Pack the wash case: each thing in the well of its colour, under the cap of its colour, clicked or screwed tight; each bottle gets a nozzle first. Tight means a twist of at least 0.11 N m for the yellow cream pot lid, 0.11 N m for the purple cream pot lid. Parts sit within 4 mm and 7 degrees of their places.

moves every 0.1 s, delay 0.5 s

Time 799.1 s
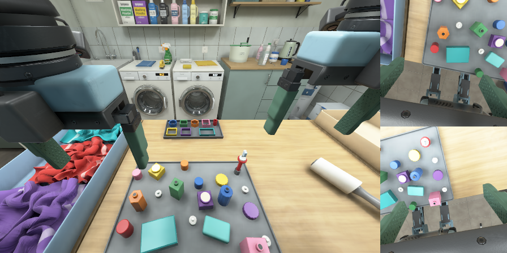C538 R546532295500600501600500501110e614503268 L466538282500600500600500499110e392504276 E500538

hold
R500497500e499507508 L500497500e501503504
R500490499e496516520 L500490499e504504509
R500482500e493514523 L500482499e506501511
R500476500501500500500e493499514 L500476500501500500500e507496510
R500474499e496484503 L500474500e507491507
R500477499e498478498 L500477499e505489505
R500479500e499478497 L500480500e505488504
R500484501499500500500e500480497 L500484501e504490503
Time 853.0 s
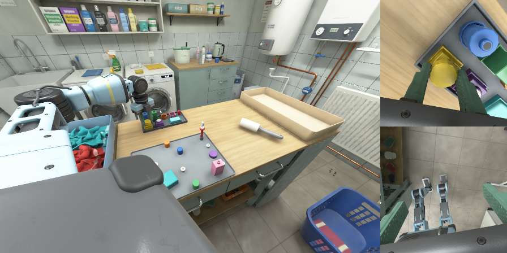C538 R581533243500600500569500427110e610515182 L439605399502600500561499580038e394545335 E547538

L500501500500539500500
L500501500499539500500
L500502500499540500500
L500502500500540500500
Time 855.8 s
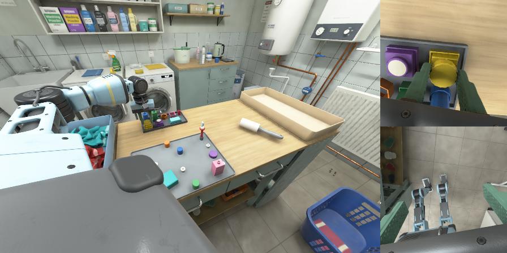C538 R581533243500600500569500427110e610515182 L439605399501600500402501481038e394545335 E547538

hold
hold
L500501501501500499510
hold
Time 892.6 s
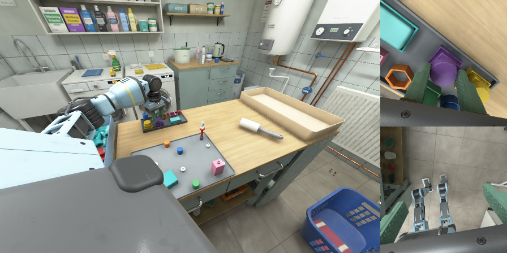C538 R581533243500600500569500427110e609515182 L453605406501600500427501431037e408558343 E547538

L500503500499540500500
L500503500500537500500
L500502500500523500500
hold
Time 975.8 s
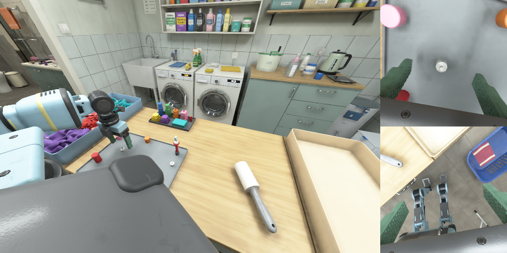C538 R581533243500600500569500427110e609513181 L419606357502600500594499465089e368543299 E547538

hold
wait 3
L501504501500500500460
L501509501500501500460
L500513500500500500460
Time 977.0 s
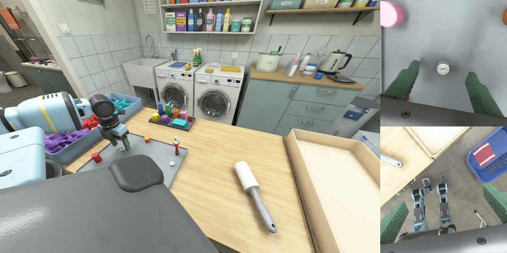C538 R581533243500600500569500427110e609514181 L419610356501600500594499465060e368543299 E547538

hold
L500500500500500500479
hold
hold
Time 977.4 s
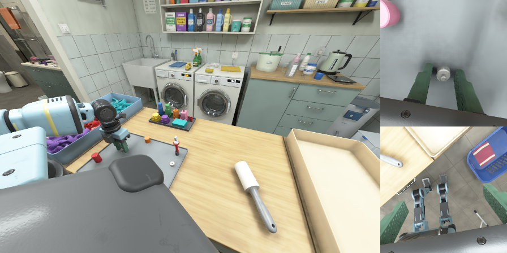C538 R581533243500600500569500427110e609514181 L419614356501600500594499465032e368543299 E547538

hold
hold
L500500500500500500493
hold
hold
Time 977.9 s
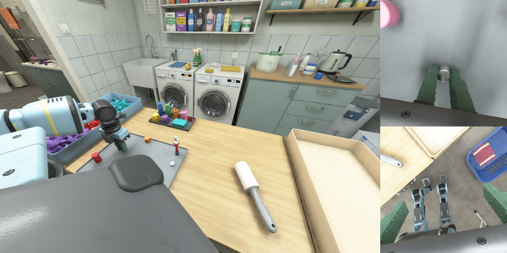C538 R581533243500600500569500427110e609514181 L419614356501600500594499465018e368543299 E547538

L503494503
L507486508
L516480519e510504522
L526476531e516505534
L533476541e524502544
L537479545e531501548
L539481547e536502549
L540483548
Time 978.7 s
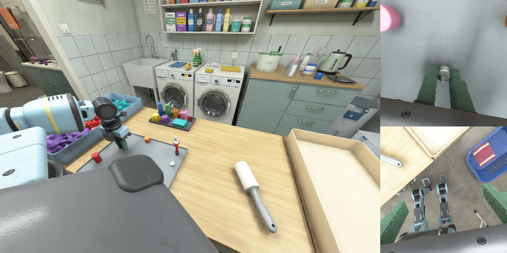C538 R581533243501600500569500427110e609514181 L420611358501600500594499465018e369543301 E547538

L540485549
L540488548
L540489549
L539491548
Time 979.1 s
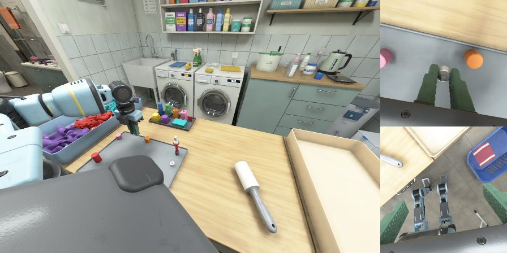C538 R581533243501600500569500427110e609514181 L434601374502600500594498465018e379544319 E547538

L535494543
L530497538e554496518
L526499533e552493513
L521502528502500501500
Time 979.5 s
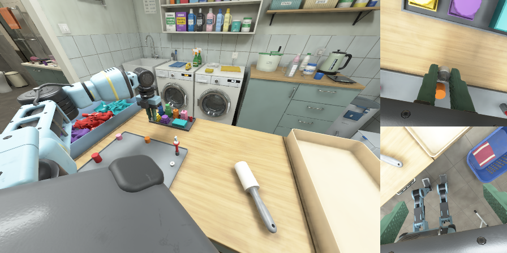C538 R581534243501600500569500427110e609514181 L452594396502600499593498465018e399544339 E547538

L517504524
L512507518
L508510511
L503508506
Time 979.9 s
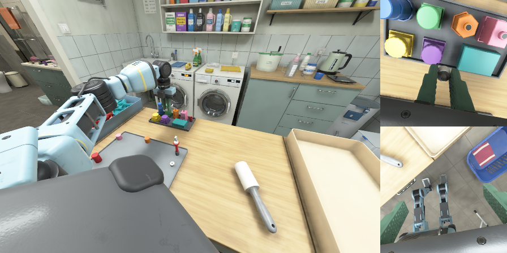C538 R581534243501600500569500427110e609514181 L468591414502600499593497465018e424544350 E547538

hold
hold
L499501500
hold
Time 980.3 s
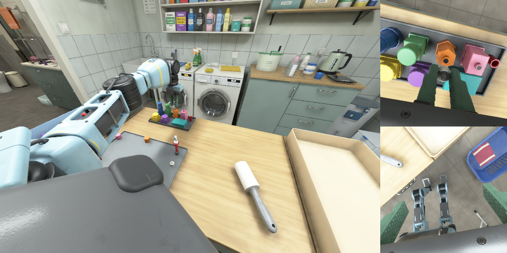C538 R580533243501600500569500427110e609513181 L476592424502600500593498465018e446542353 E547538

L500502500
L499503500
L499506500
L500510500
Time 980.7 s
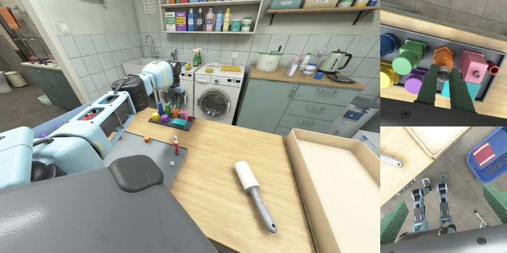C538 R580533243501600500569500427110e609513181 L477594426502600500593499465018e450543353 E547538

L500510500
L500506500
L500503500
hold
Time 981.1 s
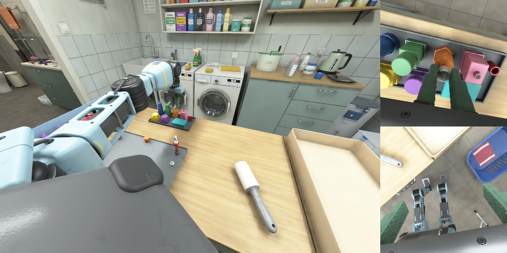C538 R580533243500600500569500427110e609513181 L477595426501600500593499465018e449543353 E547538

hold
L500501500500500500515
hold
hold
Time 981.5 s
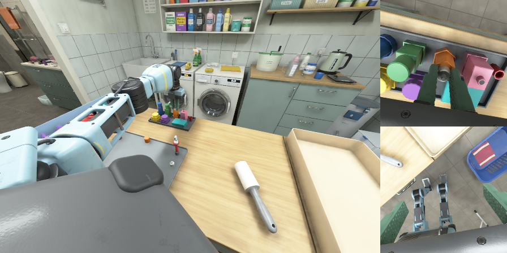C538 R581533243500600500569500427110e609513181 L477598426502600500594499465018e449545353 E547538

hold
L500500500
L500496499
L500490498
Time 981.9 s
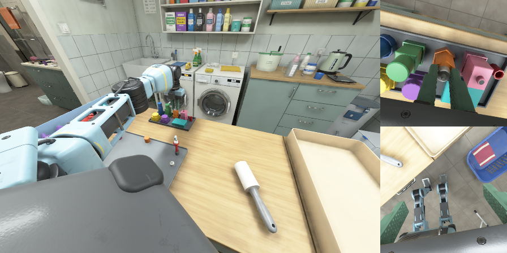C538 R581533243500600500569500427110e609513181 L477598426502600500594499465019e449545353 E547538

L501484492
L501482483
L500482478
L501483473
L502482464
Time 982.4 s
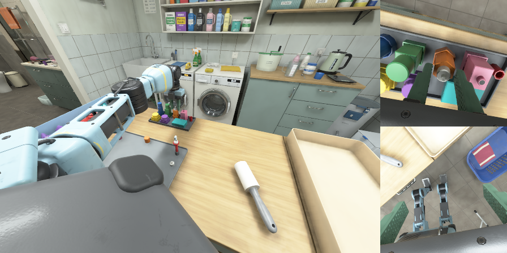C538 R581533243500600500569500427110e609513181 L477598425502600500594499465033e448545353 E547538

L502480457
L502481450e464495490
L502482444e466494489
L503485441498499499500
